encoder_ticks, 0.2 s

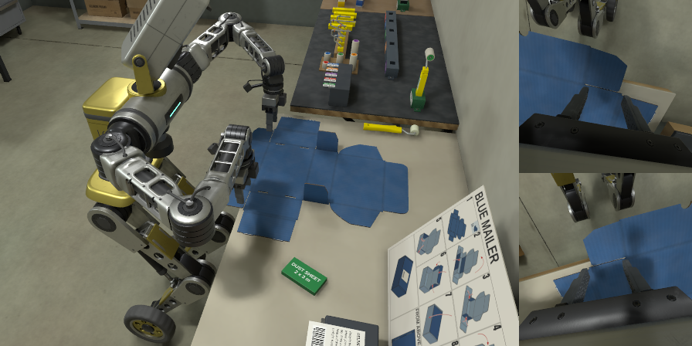R joints 90 34 -90 126 -91 84 -87, 319 -63 828, 1 11 -99, 2 99 11, 60. L joints 120 79 -122 130 -84 80 -132, 323 286 828, 1 -10 -99, 2 99 -10, 60. Torso joints 282. Base. Camera 579 -882 1658, -19 72 -66, 97 24 -1
3066,2439,1029,3483,1015,3007,1055,60,3410,2945,660,3524,1093,2955,544,60,282,0,0,2048

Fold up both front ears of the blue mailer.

3069,2426,1014,3521,1008,3021,1100,60,3406,2978,656,3571,1061,2980,566,60,282,0,0,2048
